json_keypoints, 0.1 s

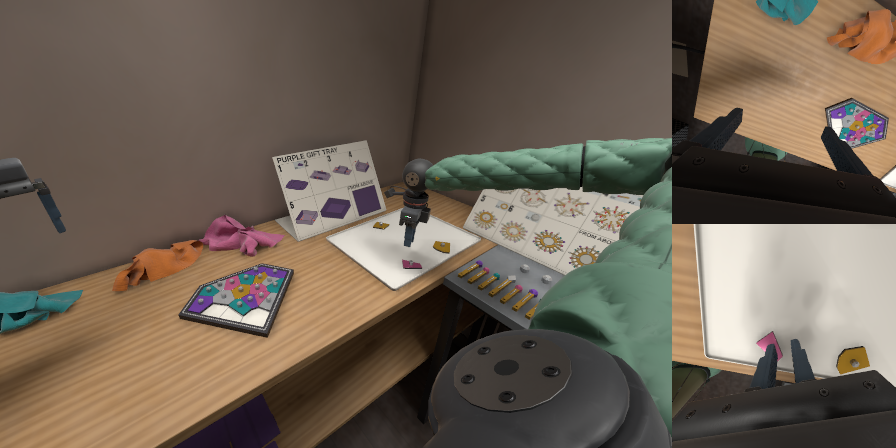R 459 -775 73, 0 1 -100, 24 -97 -1, 20. L 788 -10 295, 0 0 -100, 0 -100 0, 110. Base. Camera 121 -72 551, 59 -64 -49, -74 -68 0
{"right": {"points": [459.5, -776.1, 193.4, 454.4, -755.4, 73.6, 464.1, -794.7, 73.2]}, "left": {"points": [788.1, -9.8, 414.8, 787.9, -74.5, 294.7, 787.9, 55.5, 294.9]}, "base": [0.0, 0.0, 0.000]}

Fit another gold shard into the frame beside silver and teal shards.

{"right": {"points": [434.6, -834.8, 189.4, 426.0, -816.1, 69.4, 443.7, -852.5, 69.3]}, "left": {"points": [788.2, -9.9, 414.7, 787.9, -74.6, 294.6, 787.9, 55.4, 294.9]}}
